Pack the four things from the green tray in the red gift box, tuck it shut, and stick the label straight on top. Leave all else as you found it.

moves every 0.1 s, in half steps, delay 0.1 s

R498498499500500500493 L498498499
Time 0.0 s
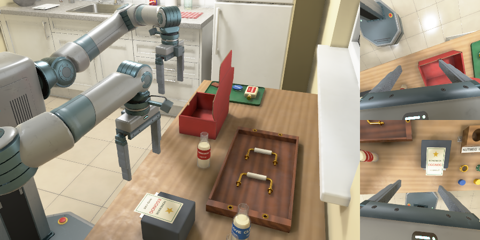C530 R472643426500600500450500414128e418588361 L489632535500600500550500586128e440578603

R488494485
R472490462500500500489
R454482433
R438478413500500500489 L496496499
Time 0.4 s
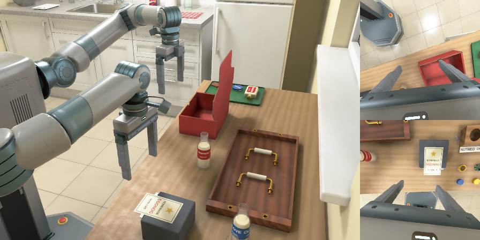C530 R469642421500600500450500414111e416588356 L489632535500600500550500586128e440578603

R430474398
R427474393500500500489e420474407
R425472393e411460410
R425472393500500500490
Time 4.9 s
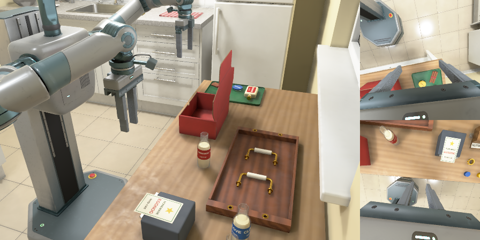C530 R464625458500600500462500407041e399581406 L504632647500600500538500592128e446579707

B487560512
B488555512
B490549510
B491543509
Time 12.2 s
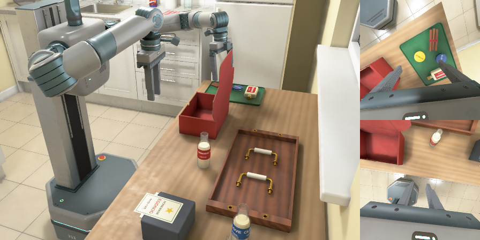C530 R475626500500600500467501406041e414582446 L550656615511599491564500577095e506605696

L498582501500500500481
L498584501
L498582501
L498574501
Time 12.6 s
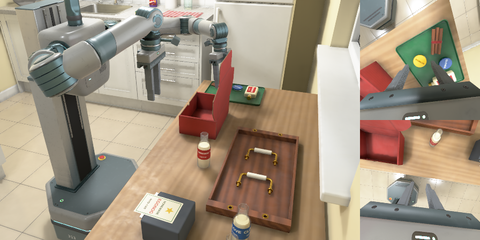C530 R476626500500600500467501406041e414582446 L550670615510599492564500577076e505612696

L498564501
L498542501
hold
hold
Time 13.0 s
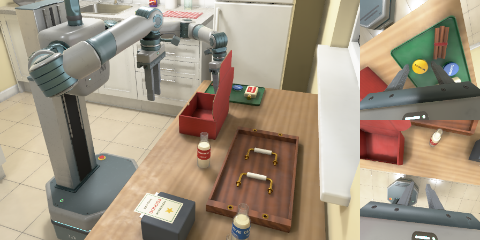C530 R476626500500600500467501406041e414582446 L550678615510599491564500577076e505616696

hold
hold
L498498501499498498472
hold
hold
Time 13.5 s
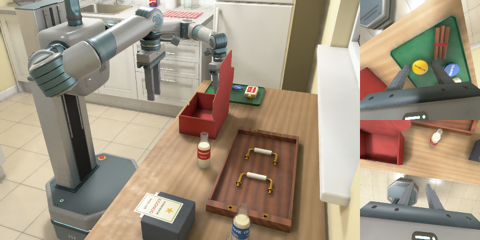C530 R475626500500600500467501406041e414582446 L550679615511599491563500577067e505616697

L498498501500500500500
L498488501e503490495
L498470501500500500494e504482493
L500448500e503470497
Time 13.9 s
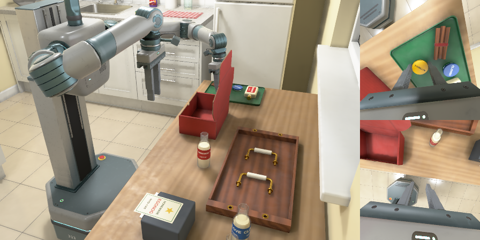C530 R476626500500600500467501406041e414581446 L550678615511599491563500578052e505615697

L498430501
L498426501
L498432501
L498450499
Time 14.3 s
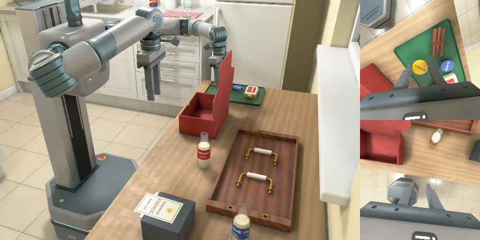C530 R475626500500600500467501406041e414582446 L550668615511599491563500578052e505609697

L498470501
L498486501
hold
hold
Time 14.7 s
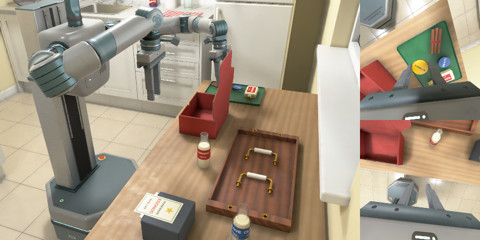C530 R475626500500600500467501406041e414582446 L550663615511599491563500578052e505608696

hold
L488484478500494500500
L477470452500488500500
L463452421500480500500
L455444398500474500500
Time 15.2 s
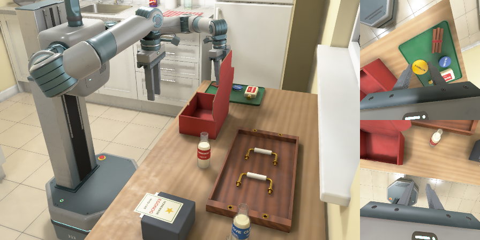C530 R476626501500600500467500406041e414582446 L548660611511599492560500580052e507606692

L455446382500472500500
L459454372500474500500e531468380
L463468365498478501500e527474373
L469478363498482501500e522480368
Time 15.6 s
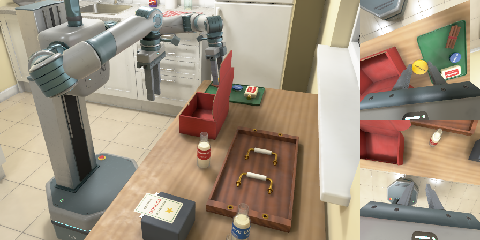C530 R475626500500600500467500406041e414582446 L542653594512599494549500587052e511603679

L472486361498484501500e515484366
L475494362500484500500
L477510370499486498500
L478534384499488498500
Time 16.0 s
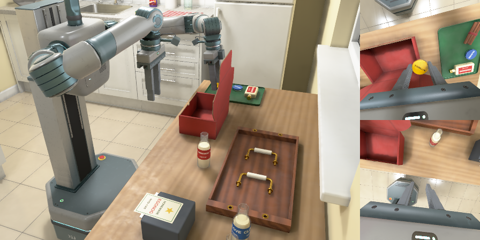C530 R475626500500600500467500406041e414581446 L538651569512599495538500592052e514599652

L485562417498492499500
L489586449498494499500
L494600479
L496604493e500556494
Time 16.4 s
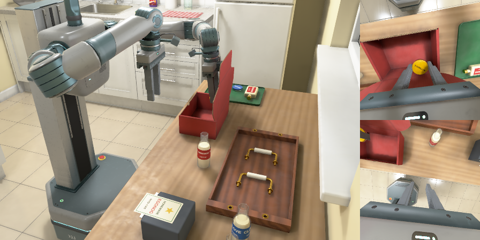C530 R475626500500600501467501406041e414581446 L535661555513599496534500594052e514606642

L498596501e499554498
L499580502e499548502
L499552502e499534496
L499526502500500500514
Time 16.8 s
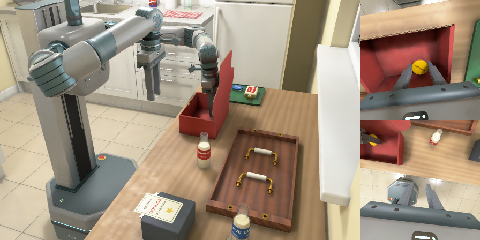C530 R475626500500600501467501406041e414581446 L535676555513599495533500594052e514613642

hold
hold
hold
hold
hold
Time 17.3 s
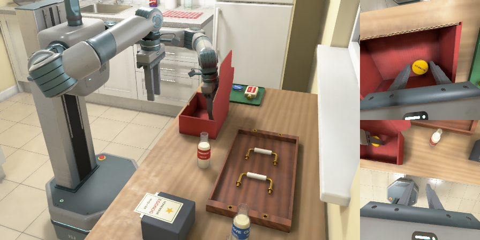C530 R475626500500600501467501406041e414582446 L535678555513599496533500594066e514614642

hold
hold
L499498502
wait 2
L499470504
L499440502
L499400502
L499378504
L503366518e498426509
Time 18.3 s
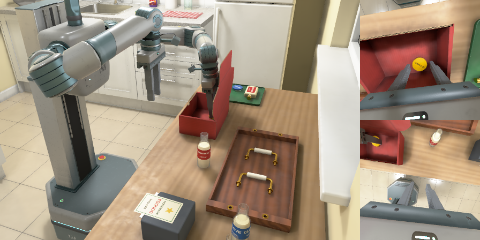C530 R475626500500600501467501406041e414582446 L535669555513599495533500594066e514607642

L504372538501500502500e498430525
L510398572e500446556
L514430604501500504503e501466582
L518466627
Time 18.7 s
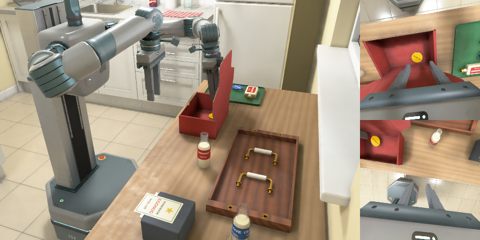C530 R475626500500600501467501406041e414581446 L536649561513599495533500594066e514597649

L521490639501500504500
L524504640501500504500
L530512639502500506500
L541520634502500506500
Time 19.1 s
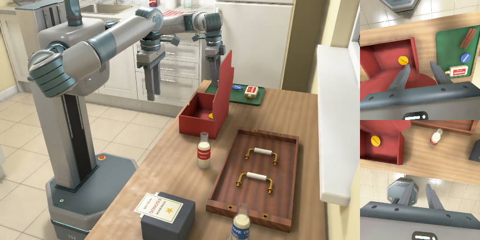C530 R475626500500600501467501406041e414582446 L540648583511599496534501594069e513599669

L552528629503500505500e483518587
L564538620504500507503e482520575
L572544611504500507504
L578548604504500507500
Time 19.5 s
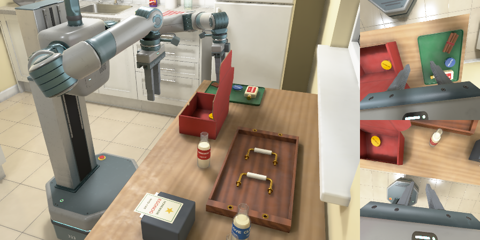C530 R475626500500600501467501406041e414582446 L549652604507600497534501594073e510602683

L582550601504500507500
L583550598504498507500
L580550595503498505500
L571542583503500505500
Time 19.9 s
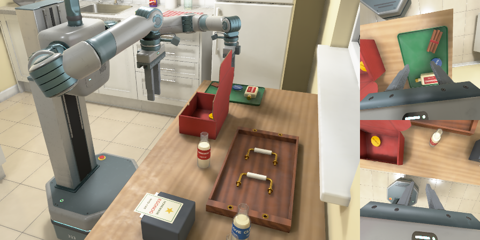C530 R476626500500600500467501406041e414582446 L562661620502600498533501594073e509606688

L557534568503500503503
L536520542
Le503500495
L504502507
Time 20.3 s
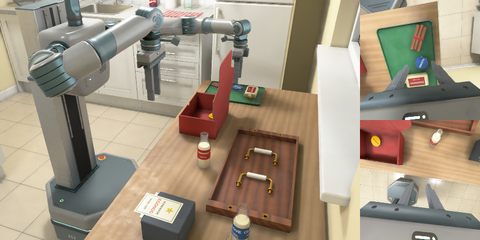C530 R476626500500600500467501406041e414582446 L571666630499600499533501594076e509608688

hold
hold
hold
hold
hold
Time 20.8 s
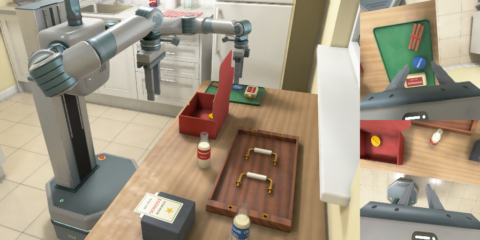C530 R476626500500600500467501406041e414581446 L572667631500600500533500594076e509608688

hold
hold
L498496499
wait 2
L498522499
L497548497
L497568497
L499568496
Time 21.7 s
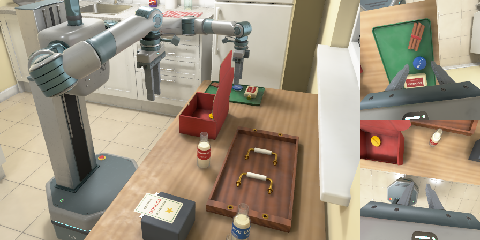C530 R475626500500600500467501406041e414582446 L572671630500600500533500594076e509611688

L499548498
hold
hold
hold
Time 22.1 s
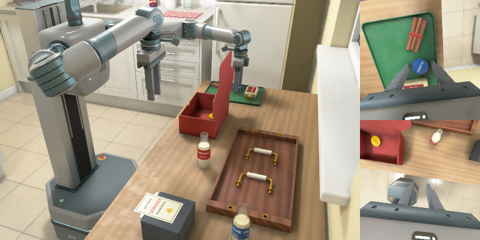C530 R476626500500600500467501406041e414581446 L572679630500600500533500594076e509614687

hold
L498498501500500500472
hold
hold
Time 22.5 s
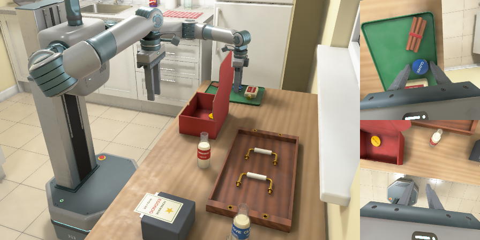C530 R476626500500600500467501406041e414581446 L572679630500600500533500594052e509614688

hold
L496488501
L498470501500500500494
L498448501e504470493
L498430499
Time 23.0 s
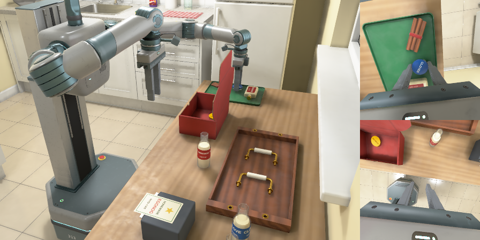C530 R476626500500600500467500406041e414582446 L572676630500600500533500594052e509612688

L498424499
L496432501
L498450501
L498470501
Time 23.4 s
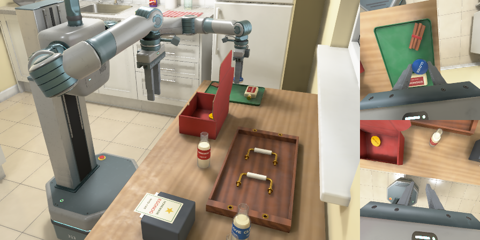C530 R475626500500600500467501406041e414582446 L572665630500600500533500594052e509607687

hold
hold
hold
hold
L479490481
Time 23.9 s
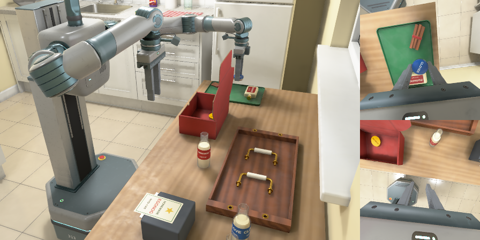C530 R476626500500600500467501406041e414582446 L572663630500600500533500594052e509606687

L458482457
L434472428
L417466412
L408462400e508486469
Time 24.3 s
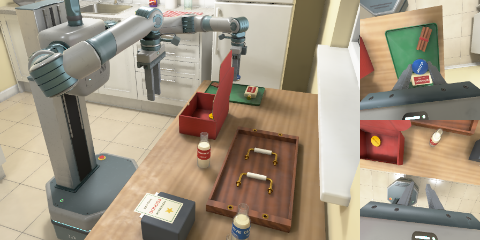C530 R475626500500600500467500406041e414582446 L564660621500600500533500594052e509605686

L403462397e512482458
L405464395e512480451
L405466395
L407470390
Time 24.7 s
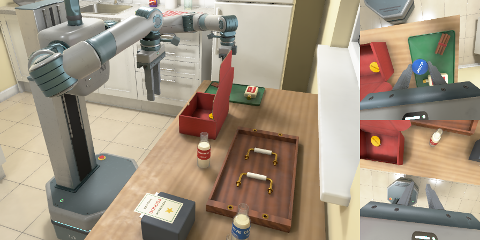C530 R475626500500600500467501406041e414581446 L549655604501600500533500594052e511602679

L413474386
L416480383
L421484380
L423488377e508488397
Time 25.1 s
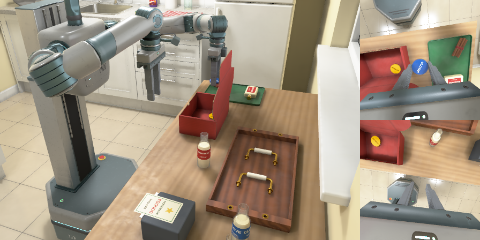C530 R475626500500600500467501406041e414581446 L535651585500600500533500594052e514600665

L425494379
L430514388
L440536402
L455566431
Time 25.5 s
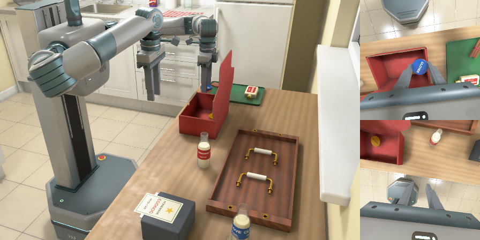C530 R475626500500600501467501406041e414582446 L524652566500600501533499594052e514600649

L473588458
L487602483
L494604493
L498596501e499556504
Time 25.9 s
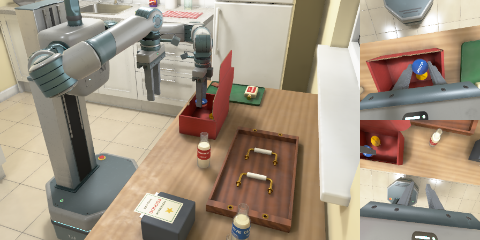C530 R475626500500600501467501406041e414582446 L521668560500600500533500594052e514609644

L499580502e499544502
L499552502e499530502
L499526502500500500515e499514498
L499508502
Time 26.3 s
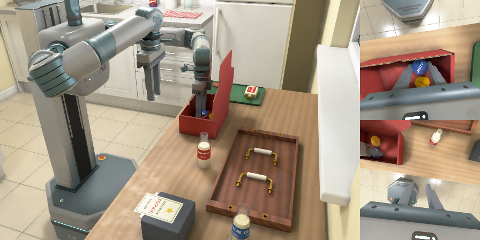C530 R475626500500600501467501406041e414582446 L520679560500600500533500594067e514615645

hold
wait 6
L499500504
hold
hold
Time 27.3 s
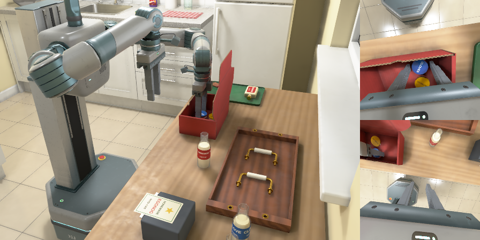C530 R475626500500600501467501406041e414582446 L521679560500600500533500594067e514615645

L499498502
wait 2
L498468501
L498438501
L498400501
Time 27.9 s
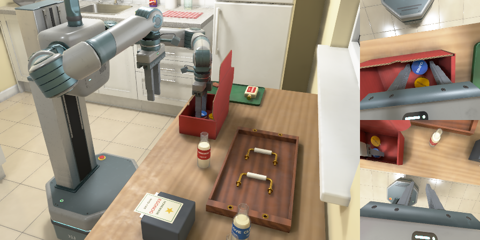C530 R475626500500600501467501406041e414582446 L521677560500600500533500594067e514613645

L501378504499502498500
L506366515500510500500
L514370529500520500503
L524398545500532500500
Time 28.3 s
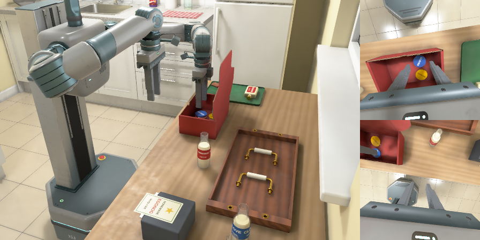C530 R475626500500600501467501406041e414582446 L521658561500600500536500593067e514602646

L532430558500542500500e499460544
L535462565500548500500e498458554
L538482569500550500500e497464559
L538494569500550500500
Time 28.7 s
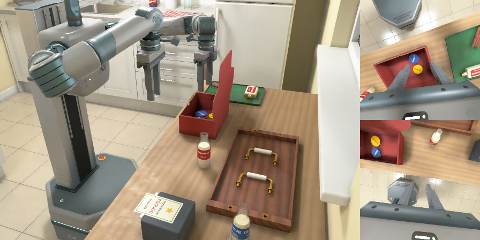C530 R475626500500600501467501406041e414582446 L525647568500600500553500585070e514597651

L538500569500550500500
L538502569500550500503
L539504571500550500504
L541506570500552500500
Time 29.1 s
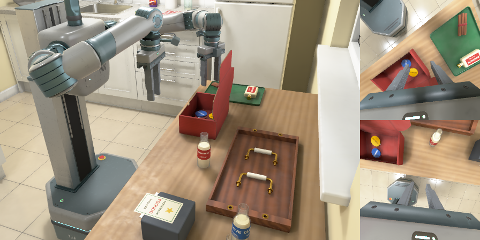C530 R475626500500600501467501406041e414582446 L533647581500600500577501564074e513595664

L542506568499552498500
L550510566499552498500
L556512566499550498500
L568520565502550499503
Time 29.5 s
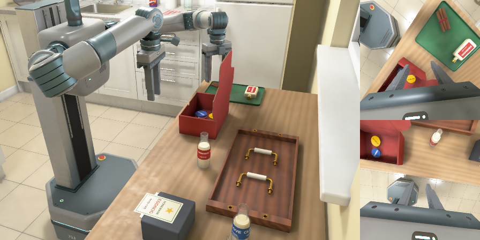C530 R475626500500600501467501406041e414582446 L540648592500600499592500539074e512598672

L581526564502550499500e498512517
L596534560500550500500
L608540557499550498500
L618546556499548498500
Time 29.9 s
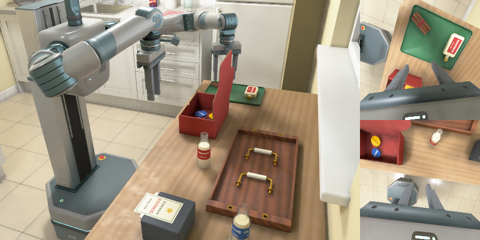C530 R475626500500600500467501406041e414582446 L554653601499600499599501511077e512600674

L621548553501548498500
L621550553501548498503
L618546550501546498500
L603542546499540498500
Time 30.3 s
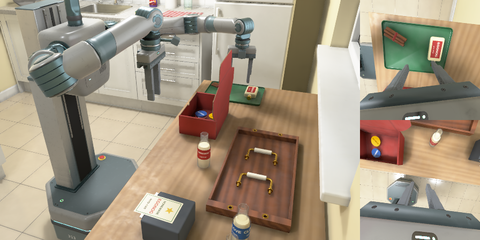C530 R476626500500600500467500406041e414582446 L574661610499600500599501484080e513604668

L583534534499532496500
L551520522499522496500
L526508512
hold
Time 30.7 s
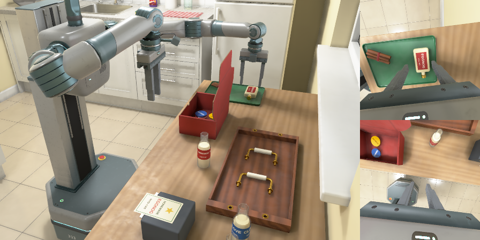C530 R476626500500600500467500406041e414582446 L587667616499600499595501467080e514605661

L501498502501500498500
hold
hold
L499520498
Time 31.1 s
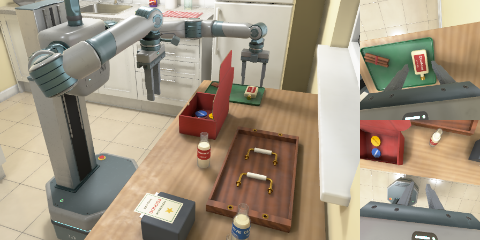C530 R475626500500600500467501406041e414582446 L587667616500600500594500467080e514605660

L499542498
L499558498e502526485
L499558498
L499540498
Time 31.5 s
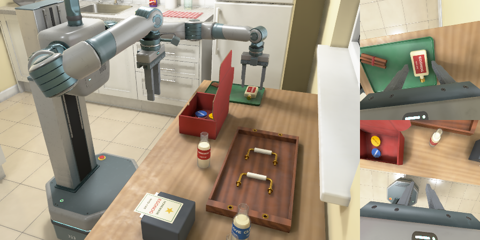C530 R476626500500600500467501406041e414581446 L588673616500600500594500467080e514609660

hold
hold
hold
L496498501500500500472
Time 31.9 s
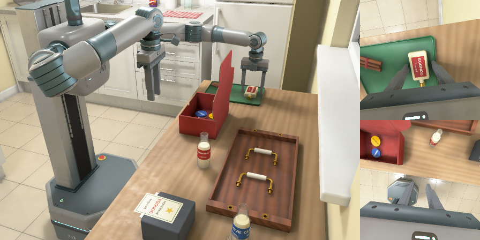C530 R475626500500600500467501406041e414581446 L588677615500600500594500467080e514610660

hold
hold
hold
L498494501
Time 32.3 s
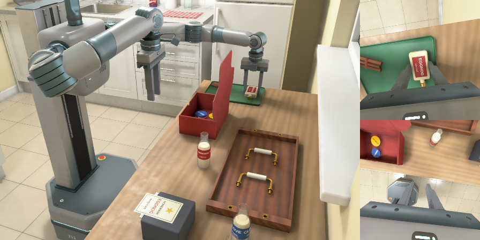C530 R475626500500600500467501406041e414581446 L588677615500600500594500467057e514610660

L498480501500500500492
L498462501
L496442501
L496430501
L496432501
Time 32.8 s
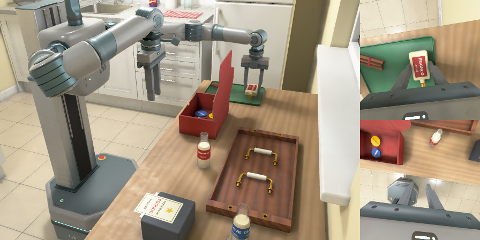C530 R476626500500600500467501406041e414581446 L588672615500600500594500467057e514607660

L498444501
L496464501
hold
hold
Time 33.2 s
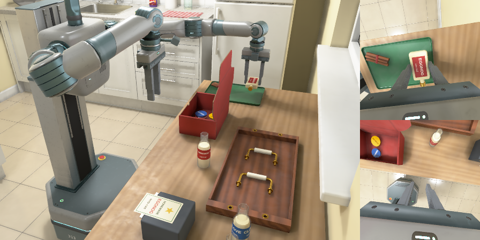C530 R475626500500600500467501406041e414581446 L588664616500600500594500467057e514603659

hold
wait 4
L496498499
hold
hold
